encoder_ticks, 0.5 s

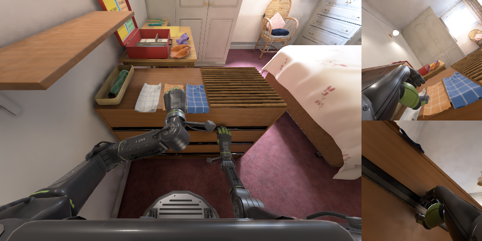R joints 11 2 8 44 -10 54 8, 560 -252 490, 95 0 -32, 32 0 95, 24, tips 15 29 124, 21 67 126, 4 67 125, -12 66 122, -28 68 109. L joints 46 13 -66 124 -29 -97 64, 488 1 816, 72 -3 -69, -69 -6 -72, 29, tips 15 -25 124, 21 -69 125, 4 -69 125, -13 -70 122, -27 -71 109. Torso joints 190. Base. Head 0 50. Camera 96 0 1155, 64 0 -77, 0 -100 0
2170,2070,2141,2543,1937,2666,2144,24,15,29,124,21,67,126,4,67,125,-12,66,122,-28,68,109,2574,2198,1295,3462,1718,948,2778,29,15,-25,124,21,-69,125,4,-69,125,-13,-70,122,-27,-71,109,190,0,0,2048,2048,2617

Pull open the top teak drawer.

2170,2072,2140,2533,1937,2666,2146,9,15,28,124,21,60,124,5,61,124,-13,65,122,-28,68,109,2574,2198,1295,3462,1718,949,2778,29,15,-24,124,21,-69,125,4,-69,125,-13,-70,122,-28,-71,109,189,0,0,2048,2046,2618
